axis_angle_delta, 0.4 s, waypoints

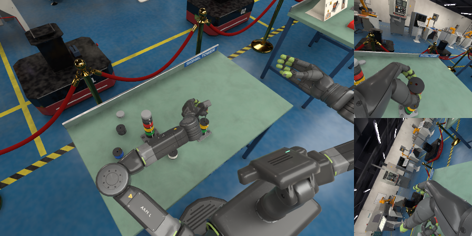R 293 -268 563, 80 59 7, 59 -76 -27, 96, tips 15 -12 123, 21 106 124, 4 106 125, -13 107 122, -28 104 102. L 468 -121 254, 6 -77 -64, -100 -8 1, 42, tips 14 -16 124, 24 -73 126, 6 -73 125, -10 -43 56, -22 -42 51. Base. Camera 78 272 970, 47 -31 -83, -54 -84 1

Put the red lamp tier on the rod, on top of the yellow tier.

right position: 0.0 0.0 0.0; rotation: -0.87 -0.41 0.27 0.1
left position: -0.8 -2.6 -0.4; rotation: 0.85 0.53 -0.01 1.1; gripper: 2.7; thumb: 0.1 -2.1 -0.4; index: -0.1 1.1 -0.2; middle: 0.0 1.1 -0.3; ring: -0.1 0.0 0.0; little: 0.1 0.1 0.1
base: 0.0 0.0 0.0
